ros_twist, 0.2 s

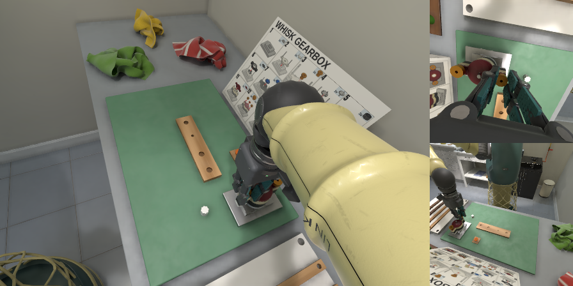R 725 -310 938, 0 0 -100, -88 47 0, 20. Base. Camera 498 -362 1361, 49 35 -80, 70 -71 12

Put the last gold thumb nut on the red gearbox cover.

twist: {linear: {x: 0.001, y: 0.003, z: -0.002}, angular: {x: -0.01, y: 0.01, z: -0.01}}
gripper: {position: 0.035}
cmd_vel: {linear: {x: 0.000, y: 0.000}, angular: {z: 0.00}}
